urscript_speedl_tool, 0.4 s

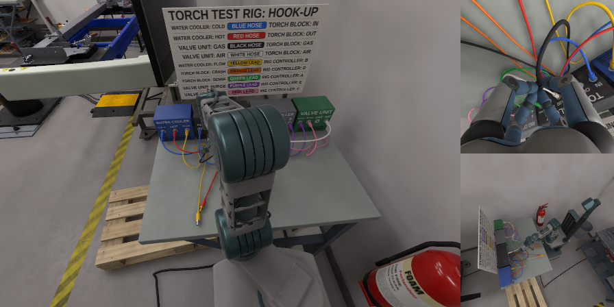R -18 555 543, 8 92 38, -17 -36 92, 1, tips 0 -12 155, 23 0 160, 0 8 153, -8 0 153. Base. Head -6 49. Camera 688, 0 75 66, 100 0 0

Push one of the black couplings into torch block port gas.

speedl(in_tool([0.029, 0.122, 0.075, -0.69, -0.05, -1.12]), a=5)
rq_move(255)
set_thumb([0.000, 0.000, 0.000])
set_index([0.000, 0.000, 0.000])
set_middle([0.000, 0.000, 0.000])
set_ring([0.000, 0.000, 0.000])
set_base([0.000, 0.000, 0.000])
set_head([0.00, 0.00])
